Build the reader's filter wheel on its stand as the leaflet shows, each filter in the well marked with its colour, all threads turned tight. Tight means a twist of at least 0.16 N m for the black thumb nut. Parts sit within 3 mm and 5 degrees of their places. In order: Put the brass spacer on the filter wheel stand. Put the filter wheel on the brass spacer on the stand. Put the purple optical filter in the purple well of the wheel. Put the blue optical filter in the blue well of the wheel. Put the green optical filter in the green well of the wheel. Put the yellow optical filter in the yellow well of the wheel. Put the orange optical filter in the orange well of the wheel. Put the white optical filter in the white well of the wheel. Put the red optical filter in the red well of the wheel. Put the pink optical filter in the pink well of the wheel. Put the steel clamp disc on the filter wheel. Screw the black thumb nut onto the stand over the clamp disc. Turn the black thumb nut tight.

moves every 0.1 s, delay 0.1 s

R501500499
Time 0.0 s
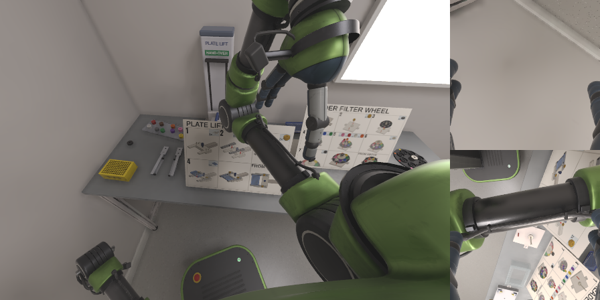C551 R527545305500600500468500595126t500425646i512574647m488574647e510570347 L379700256457588520525533409126t500575645i512426647m488426647e466655208

R501498499 L500498499
R501495499e500496500 L500495499e500495500
R500489499e500490500 L501489499e500490500
R500483499e500484500 L501483499e500483500
R500478499e500479500 L501477499e500478500
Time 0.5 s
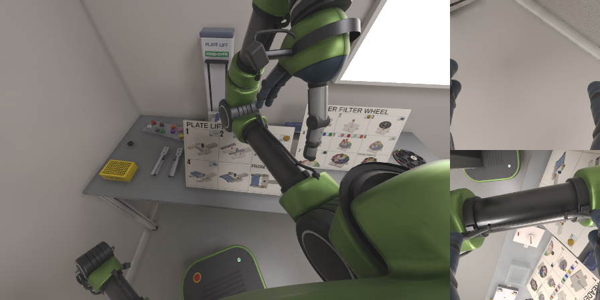C551 R527544305500600500468500595126t500425646i512574647m488574647e510570347 L379700256457588520525533409126t500575645i512426647m488426647e466655208

R501472499e500473500 L500472500e499474500
R501466499e500467500 L500466500e499472501
R501466499e500466500 L500466500e499471501
R501466498e500467500 L500466499e499471500
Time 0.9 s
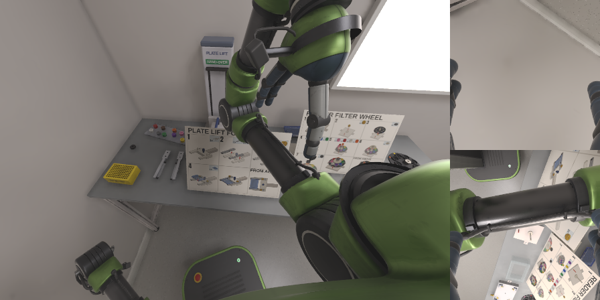C551 R527543305500600500468500595126t500425646i512574647m488574647e510569347 L379699256457588520525533409126t500575645i512426647m488426647e466655208

R501469498e500470500 L500469499e500471500
R501470499e500470500 L500469499e500471500
R500472499e500473500 L501471499e500471500
R500471499e500472500 L501471500e500471500
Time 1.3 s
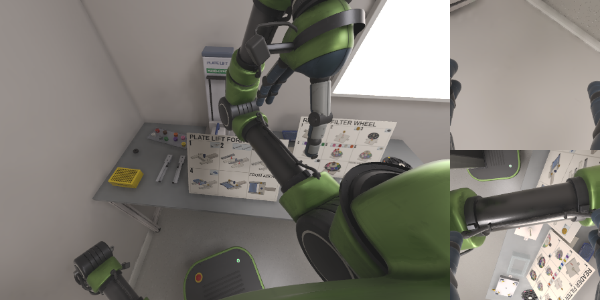C551 R527543305500600500468500595126t500425646i512574647m488574647e510568347 L379698256457588520525533409126t500575645i512426647m488426647e466655208

R500471499e500471500 L501471500e500471500
R501471499e500472500 L500471500e499471500
R501470499e500471500 L500471499e499471500
R501472499e500472500 L500472499e500471500
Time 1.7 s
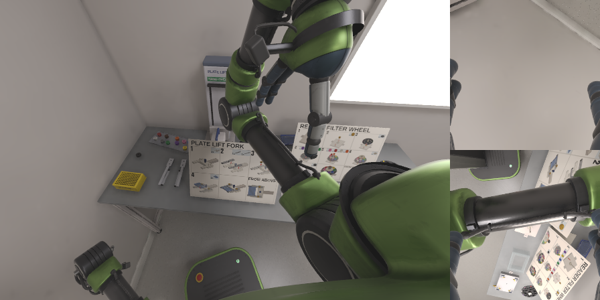C551 R527543305500600500468500595126t500425646i512574647m488574647e510568347 L379699256457588520525533409126t500575645i512426647m488426647e466655208

R501471498e500472500 L500471499e500471500
R501471498e500472500 L500470499e500471500
R501470498e500471500 L501470499e500471500
R501470499e500471500 L501470499e499471500
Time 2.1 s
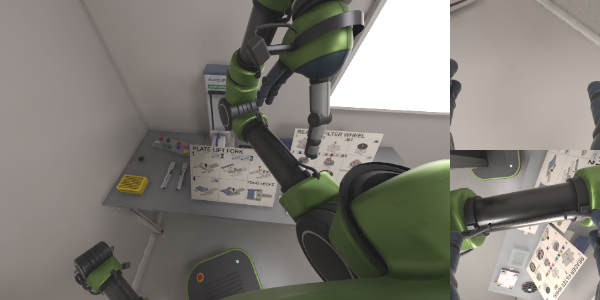C551 R527543305500600500468500595126t500425646i512574647m488574647e510568347 L379699256457588520525533409126t500575645i512426647m488426647e466655208

R500471499e500472500 L501471499e500471500
R500471499e500472500 L500470499e499471500
R500471499e500472500 L500471500e499471500
R501470499e500471500 L500470500e499471500
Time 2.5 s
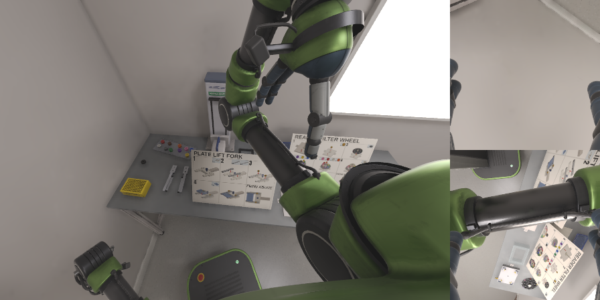C551 R527543305500600500468500595126t500425646i512574647m488574647e510569347 L379699256457588520525533409126t500575645i512426647m488426647e466655208

R501470499e501471500 L500470500e499471500
R501471499e501472500 L500471499e500471500
R501474498e500474500 L501473499e500471500
R501478498e500479500 L501478499e500472500
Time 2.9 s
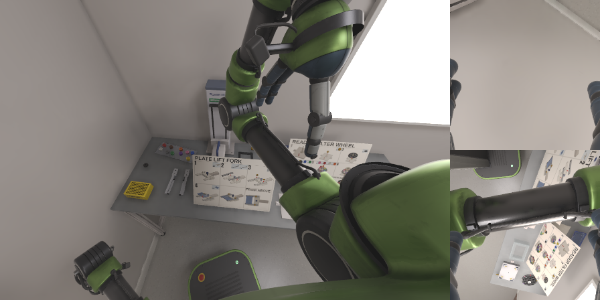C551 R527543305500600500468500595126t500425646i512574647m488574647e510569347 L379699256457588520525533409126t500575645i512426647m488426647e466655208

R501484498e500485500 L501484499e500478500
R501490499 L500490499
hold
hold
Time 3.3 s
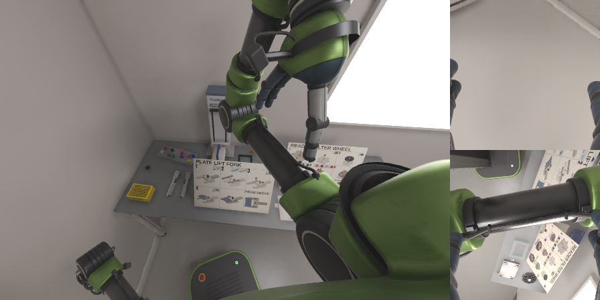C551 R527545305500600500468500595126t500425646i512574647m488574647e510570347 L379701256457588520525533409126t500575645i512426647m488426647e466655208

hold
hold
R504497504488498492500 L501490509499511499500
R507496511476496483500 L502480520497523499500
R510496517467495476500 L504472536495535499500
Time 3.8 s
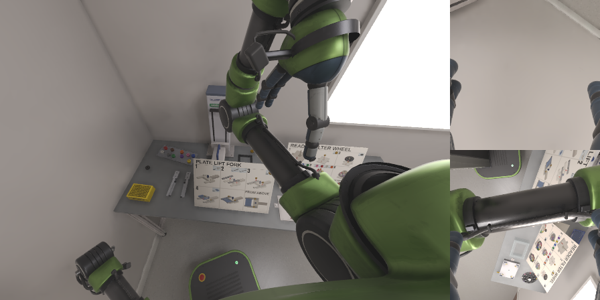C551 R527544306503600495467506594126t500425646i512574647m488574647e510574347 L379699257458588522520533408126t500575645i512426647m488426647e465655208

R511496522464495473500 L507469548493541500500
R512496523464495472500 L513468556493545501500
R513495524464495471500 L519468559493546502500
R514495525465495470500 L526468559493546503500
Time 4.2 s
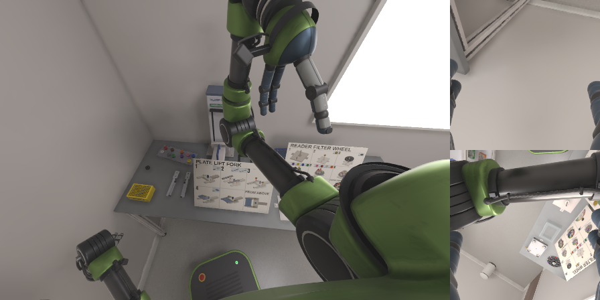C551 R531543312532585459470550581126t500425646i512574647m488574647e511592343 L381690272470590531479526406126t500575645i512426647m488426647e457657210

R515494527465495470500 L532468560492546505500
R516494530466495469500 L538468559492546506500
R516494532467495469500 L544469559492546506500
R516494535467494468500 L548469558491546506500
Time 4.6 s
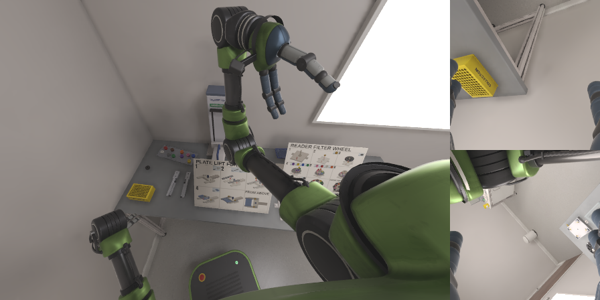C551 R536540320558549435490584554126t500425646i512574647m488574647e516610337 L391680291483592535434515426126t500575645i512426647m488426647e449658215

R517493536467492468500 L552469557491546506500
R518493538467491468500 L555470556491546506500
R518492540467489468500 L557470556491546506500
R519493541467488469500 L558469556490546506500
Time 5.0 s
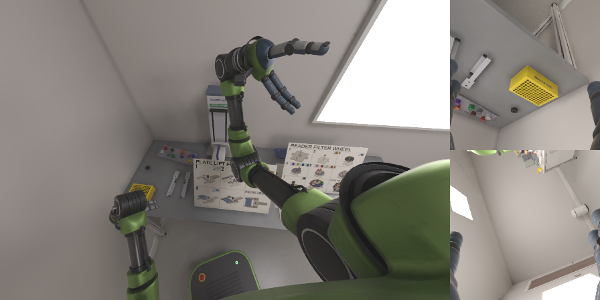C551 R542537331572501431519596521126t500425646i512574647m488574647e523626327 L408671310493595531406504466126t500575645i512426647m488426647e444659226

R519493542467486470500 L559469557490546505500
R520495544466485472500 L558469558490546504500
R521497546465483474500 L557468559490546503500
R523500547463482478500 L554467560490546502500
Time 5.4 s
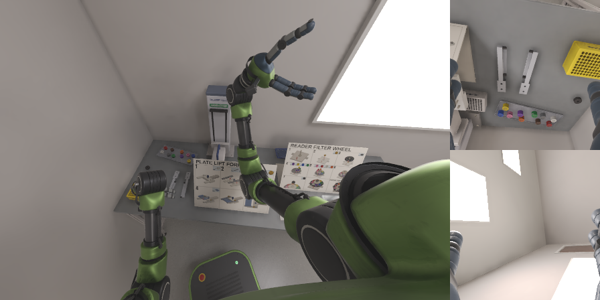C551 R548533346574455450549587493126t500425646i512574647m488574647e533640315 L426662328500598521401497516126t500575645i512426647m488426647e444657245

R525503547462482481500 L552467562491546501500
R527508546461481485500 L548467563492545500500
R528514545460481489500 L544468563493544499500
R531520543460482494500 L537470557494541498500
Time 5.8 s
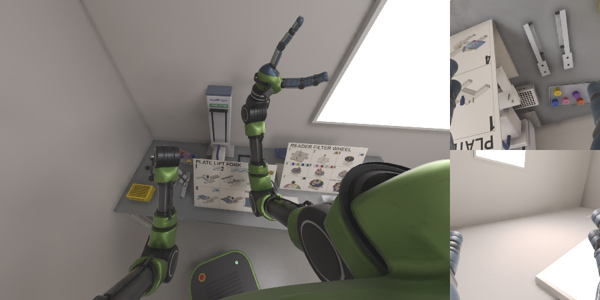C551 R555534362567427489569567473126t500425646i512574647m488574647e541649302 L442652347506600508421500562126t500575645i512426647m488426647e448649267

R532525539461483498500 L530474549496535497500
R530526531466486502500 L519482532498524497500
R525526522472489503500 L509490517
R521524516476491504500
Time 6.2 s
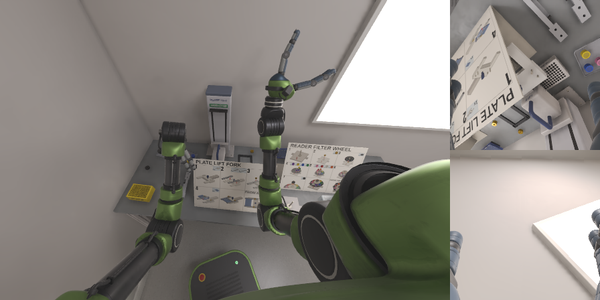C551 R565542376564429531576552461126t500425646i512574647m488574647e546653292 L452644362509600500448505585126t500575645i512426647m488426647e449641280

R521527515476492506500
R527536517472491510500
R532548518467491514500
R534558515464491518500
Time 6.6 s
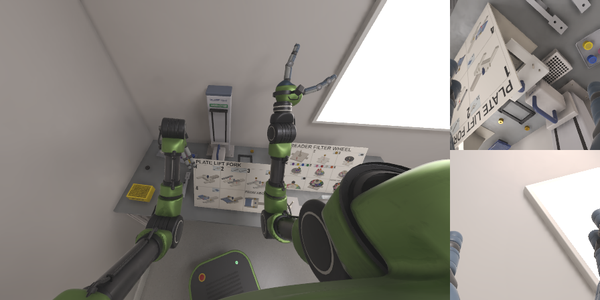C551 R572551383564445554577545455126t500425646i512574647m488574647e549655287 L452644363510600500450505587126t500575645i512426647m488426647e449641280

R532566512463492521500
R528571508462492523500
R524576504462493524500
R518578501461493525500
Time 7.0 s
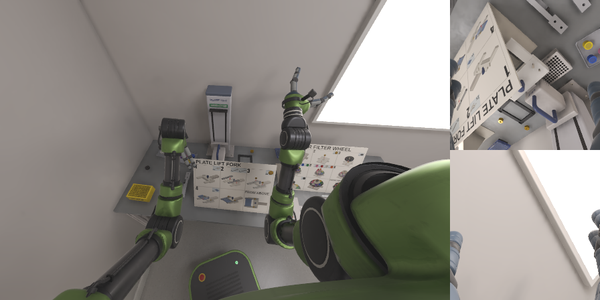C551 R582573388565486575573541445126t500425646i512574647m488574647e551656283 L452644363510600500450505587126t500575645i512426647m488426647e449641280

R512579497462494526500
R506578495462494526500
R500577492461493526500
R495576489461492525500
